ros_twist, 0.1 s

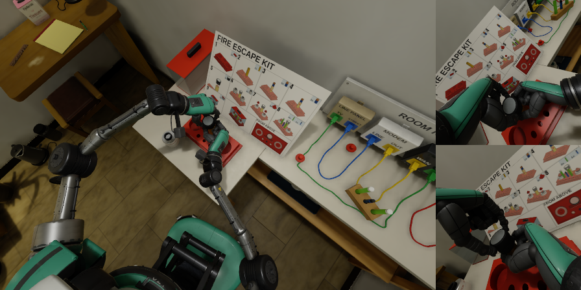R 635 123 88, 49 82 -28, 86 -51 1, 3, tips 17 33 123, 19 56 123, 6 47 61, -10 43 56, -22 42 51. L 626 111 136, 0 1 -100, -76 65 1, 24, tips 16 -20 124, 15 -73 125, 7 -44 65, -10 -41 57, -21 -41 52. Base. Camera 401 -132 754, 24 26 -94, 44 -89 -13

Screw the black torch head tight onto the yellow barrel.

right_twist: {linear: {x: 0.000, y: 0.000, z: 0.000}, angular: {x: 0.00, y: 0.00, z: 0.00}}
right_gripper: {position: 0.000}
right_thumb: {thumb_x: 0.000, thumb_y: 0.000, thumb_z: 0.000}
right_index: {index_x: 0.000, index_y: 0.000, index_z: 0.000}
right_middle: {middle_x: 0.000, middle_y: 0.000, middle_z: 0.000}
right_ring: {ring_x: 0.000, ring_y: 0.000, ring_z: 0.000}
right_little: {little_x: 0.000, little_y: 0.000, little_z: 0.000}
left_twist: {linear: {x: 0.004, y: 0.001, z: -0.002}, angular: {x: -0.03, y: 0.01, z: -1.89}}
left_gripper: {position: 0.009}
left_thumb: {thumb_x: 0.000, thumb_y: 0.000, thumb_z: 0.000}
left_index: {index_x: 0.000, index_y: 0.000, index_z: 0.000}
left_middle: {middle_x: 0.000, middle_y: 0.000, middle_z: 0.000}
left_ring: {ring_x: 0.000, ring_y: 0.000, ring_z: 0.000}
left_little: {little_x: 0.000, little_y: 0.000, little_z: 0.000}
cmd_vel: {linear: {x: 0.000, y: 0.000}, angular: {z: 0.00}}
